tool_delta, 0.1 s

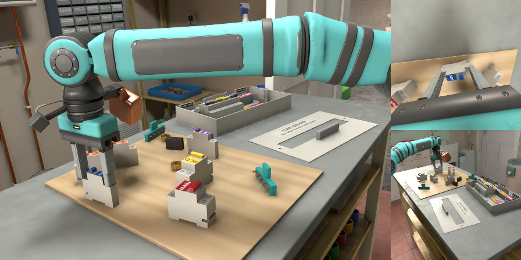R -208 310 601, 0 100 0, -84 0 54, 61. Base. Camera 377, -2 35 94, 100 6 0

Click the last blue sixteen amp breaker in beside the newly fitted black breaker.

R500501500500500500460
